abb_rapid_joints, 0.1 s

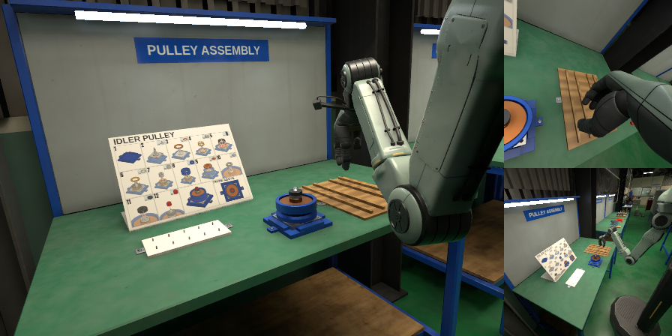R joints 0 13 128 -10 -104 11, 579 -18 151, 1 0 -100, 96 -29 1, 34, tips 20 30 149, 31 83 150, 8 83 150, -13 48 80. Torso joints 673. Base. Camera -225 326 352, 97 -9 -23, -11 -99 -7
MoveAbsJ [0.2,12.7,127.6,-10.1,-103.9,10.7], vmax, fine, tool0;
g_MoveTo 33.8;
Set_thumb [19.6,29.9,148.7];
Set_index [30.6,82.7,149.8];
Set_middle [7.8,82.9,149.9];
Set_ring [-13.3,48.3,79.7];
Set_torso [673.4];
Set_base [0.0,0.0,0.0];

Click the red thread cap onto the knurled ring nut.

MoveAbsJ [8.2,13.6,125.3,-4.2,-101.3,4.6], vmax, fine, tool0;
g_MoveTo 34.0;
Set_thumb [19.7,29.5,148.8];
Set_index [30.6,82.4,150.1];
Set_middle [7.8,83.2,149.9];
Set_ring [-13.3,47.9,79.9];
Set_base [0.1,0.0,0.0];
